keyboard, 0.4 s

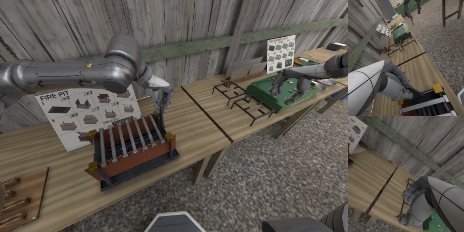R 418 300 391, 0 100 0, -32 0 95, 40, tips 14 23 134, 25 79 136, 7 79 135, -12 79 132. L -51 336 362, -10 99 -11, -78 -14 -61, 2, tips 16 -38 137, 25 -53 132, 6 -59 134, -11 -59 131. Base. Camera 598, 0 72 69, 100 0 0

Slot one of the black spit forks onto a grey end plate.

R> x1 L> thumb -2 11 3 index 2 -9 5 middle 0 -3 1
